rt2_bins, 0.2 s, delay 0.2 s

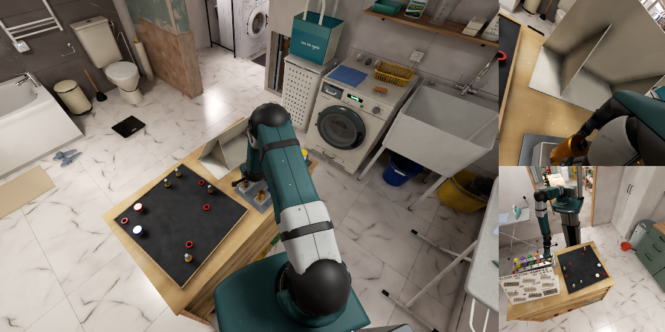R 609 -25 99, 0 0 -100, 100 -7 0, 16, tips 16 25 125, 15 67 126, 7 44 70. Base. Head -18 52. Camera 12 149 1001, 59 -19 -79, -31 -95 0

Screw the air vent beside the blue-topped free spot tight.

0 128 128 128 128 128 128 201 117 130 128 139 127 128 128 128 128 128 128 128 128 128
